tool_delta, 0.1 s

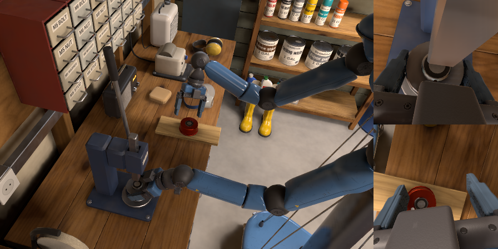R 72 904 957, -15 89 -42, -95 -25 -20, 94. L -115 1013 653, -74 64 19, 25 0 97, 84. Camera 1084, 5 71 70, 100 -7 0

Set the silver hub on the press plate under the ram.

R500500500 L498499502500500500490
